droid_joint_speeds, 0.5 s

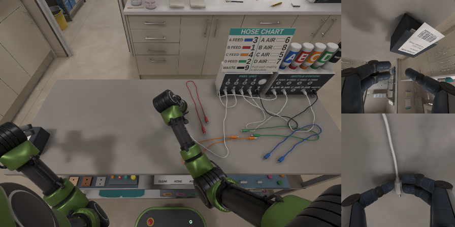R joints -29 20 93 -41 -102 -103, 569 -27 851, 9 5 -99, -53 85 0, 14, tips 0 -16 129, 12 15 131, -12 15 131. L joints 45 3 135 -26 -84 -106, 411 582 1009, 61 32 -72, -41 91 5, 26, tips 0 22 130, 12 -21 130, -12 -21 131. Torso joints 570. Base. Head 0 54. Camera 105 2 1566, 58 0 -81, 0 -100 0

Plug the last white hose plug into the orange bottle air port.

[0.00, 0.00, -0.03, 0.01, 0.02, 0.01, 1.00, 0.000, 0.007, -0.004, 0.000, -0.007, -0.002, 0.000, -0.007, -0.003, 0.00, 0.00, 0.00, 0.00, 0.00, 0.00, 0.79, 0.000, 0.000, 0.000, 0.000, 0.000, 0.000, 0.000, 0.000, 0.000, 0.000, 0.000, 0.000, 0.000, 0.00, 0.00]
